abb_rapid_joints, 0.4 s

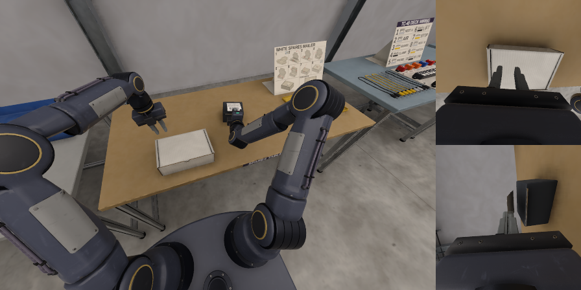R joints 16 37 13 118 14 -67 57, 607 -303 123, 94 -32 -11, -10 3 -99, 0. L joints -11 37 14 72 -21 76 28, 540 76 162, 3 -14 -99, 0 -99 14, 26. Torso joints 395. Base. Head -18 52. Camera 44 -24 622, 58 -19 -79, -31 -95 0
T_ROB_R: MoveAbsJ [16.2,36.8,12.5,117.7,14.4,-66.9,57.5], vmax, fine, tool0;
T_ROB_R: g_MoveTo 0.0;
T_ROB_L: MoveAbsJ [-10.6,37.4,14.2,71.6,-20.8,75.7,27.8], vmax, fine, tool0;
T_ROB_L: g_MoveTo 26.1;
Set_torso [395.0];
Set_base [0.0,0.0,0.0];
Set_head [-18.0,52.0];

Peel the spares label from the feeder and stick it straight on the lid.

T_ROB_R: MoveAbsJ [12.9,31.5,14.5,121.8,19.4,-65.2,54.8], vmax, fine, tool0;
T_ROB_L: MoveAbsJ [-10.6,37.4,14.2,71.6,-20.8,75.7,27.9], vmax, fine, tool0;
Set_base [0.0,-0.2,0.0];
